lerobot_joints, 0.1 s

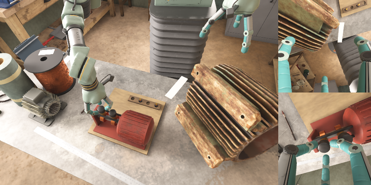R joints 93 34 -113 63 -102 85 155, 614 -309 168, 0 0 -100, 90 44 0, 36, tips 0 -27 146, 24 9 146, -20 16 146. L joints 113 36 -88 112 -108 120 -53, 417 147 418, 0 0 -100, 0 -100 0, 142, tips 0 82 147, 71 -41 147, -71 -41 147. Torso joints 342. Camera 964 -51 768, -59 -14 -79, -16 99 -5
{"right_j1.pos": 92.6, "right_j2.pos": 34.3, "right_j3.pos": -113.2, "right_j4.pos": 62.8, "right_j5.pos": -102.3, "right_j6.pos": 85.0, "right_j7.pos": 155.4, "right_grip.pos": 25, "right_thumb_x.pos": 0.0, "right_thumb_y.pos": -26.5, "right_thumb_z.pos": 146.0, "right_index_x.pos": 23.9, "right_index_y.pos": 9.0, "right_index_z.pos": 145.7, "right_middle_x.pos": -20.4, "right_middle_y.pos": 16.2, "right_middle_z.pos": 145.7, "left_j1.pos": 113.3, "left_j2.pos": 36.4, "left_j3.pos": -88.2, "left_j4.pos": 112.5, "left_j5.pos": -107.6, "left_j6.pos": 119.9, "left_j7.pos": -53.0, "left_grip.pos": 100, "left_thumb_x.pos": 0.0, "left_thumb_y.pos": 82.0, "left_thumb_z.pos": 146.6, "left_index_x.pos": 71.1, "left_index_y.pos": -41.0, "left_index_z.pos": 146.5, "left_middle_x.pos": -71.1, "left_middle_y.pos": -41.0, "left_middle_z.pos": 146.5, "t1.pos": 342.1}

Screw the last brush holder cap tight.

{"right_j1.pos": 97.9, "right_j2.pos": 36.5, "right_j3.pos": -113.9, "right_j4.pos": 69.5, "right_j5.pos": -102.9, "right_j6.pos": 88.6, "right_j7.pos": 154.2, "right_grip.pos": 34, "right_thumb_x.pos": 0.0, "right_thumb_y.pos": -34.5, "right_thumb_z.pos": 147.0, "right_index_x.pos": 29.9, "right_index_y.pos": 17.0, "right_index_z.pos": 146.7, "right_middle_x.pos": -29.4, "right_middle_y.pos": 18.2, "right_middle_z.pos": 146.7, "left_j1.pos": 113.4, "left_j2.pos": 36.4, "left_j3.pos": -88.2, "left_j4.pos": 112.5, "left_j5.pos": -107.6, "left_j6.pos": 119.9, "left_j7.pos": -53.0, "left_grip.pos": 100, "left_thumb_x.pos": 0.0, "left_thumb_y.pos": 82.0, "left_thumb_z.pos": 146.6, "left_index_x.pos": 71.1, "left_index_y.pos": -41.0, "left_index_z.pos": 146.5, "left_middle_x.pos": -71.1, "left_middle_y.pos": -41.0, "left_middle_z.pos": 146.5, "t1.pos": 342.1}
